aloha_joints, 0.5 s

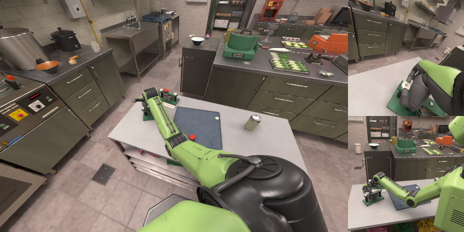R joints 41 -2 71 -73 19, 701 -126 76, 5 21 -98, 97 -24 0, 8, tips 19 31 107, 18 64 108, 7 45 63, -10 42 56. Torso joints 578. Head -28 49. Camera 118 -37 634, 58 -31 -75, -48 -88 0
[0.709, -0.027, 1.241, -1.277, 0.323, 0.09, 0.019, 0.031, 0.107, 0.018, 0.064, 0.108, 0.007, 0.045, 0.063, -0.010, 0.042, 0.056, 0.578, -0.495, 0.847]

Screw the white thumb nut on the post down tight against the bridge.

[0.707, -0.028, 1.239, -1.273, 0.324, 0.14, 0.018, 0.027, 0.107, 0.017, 0.068, 0.108, 0.007, 0.045, 0.063, -0.010, 0.042, 0.056, 0.578, -0.494, 0.847]
